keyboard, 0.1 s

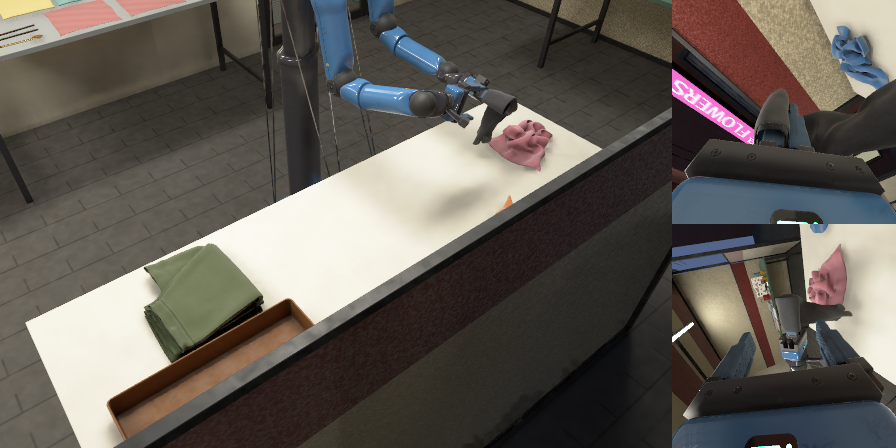R 409 924 1491, 78 31 55, -26 95 -18, 85. L 519 989 1586, 65 7 -75, 55 64 54, 8. Base. Camera 1246, 0 69 72, 100 0 0

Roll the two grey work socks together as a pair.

L> f7 w1 i4 l3 x8
